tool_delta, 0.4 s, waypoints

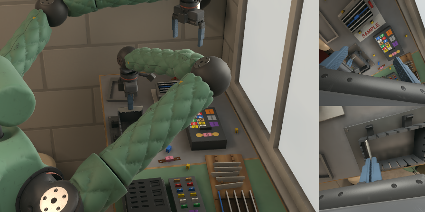R -105 1036 1631, 0 100 0, 16 -1 -99, 2. L 113 786 1718, 0 100 0, 75 0 -66, 110. Base. Camera 1127, 0 54 84, 100 -1 0

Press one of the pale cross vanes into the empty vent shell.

R500501517501500501498 L500500500500500500500 B500500500
